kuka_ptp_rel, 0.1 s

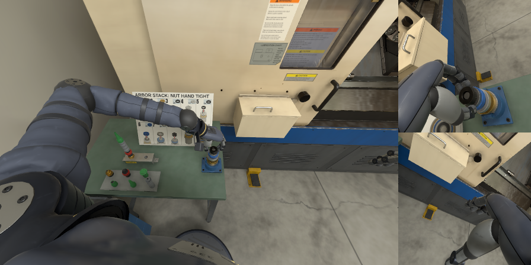R joints 5 67 19 130 71 -89 22, 423 -359 345, 0 0 -100, 98 17 0, 96, tips 15 -12 123, 21 106 124, 4 106 125, -13 107 122, -28 104 102. L joints 83 48 -108 113 62 -35 22, 478 103 157, 0 0 -100, -58 81 0, 35, tips 15 -22 124, 24 -72 125, 6 -72 125, -10 -40 64, -21 -38 58. Torso joints 853. Base. Head 22 50. Camera 122 28 700, 60 24 -77, 37 -93 0

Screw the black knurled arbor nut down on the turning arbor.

R: PTP_REL {A1 -0.08, A2 -0.06, A3 0.09, A4 -0.09, A5 0.00, A6 0.01, A7 -0.12}
L: PTP_REL {A1 -2.65, A2 -0.65, A3 2.69, A4 1.75, A5 -6.82, A6 -6.26, A7 11.05}
L: GRIP(35.3)
